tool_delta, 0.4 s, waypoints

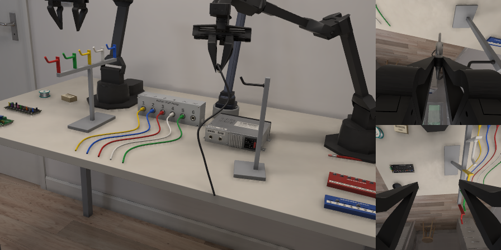R -382 146 1208, 1 100 -1, 92 -1 -40, 66. L 88 194 917, -7 90 -43, 98 -2 -21, 10. Camera 1268, 2 36 93, 100 -5 0

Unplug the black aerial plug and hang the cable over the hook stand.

R500500500500500500500 L472566474501492497491
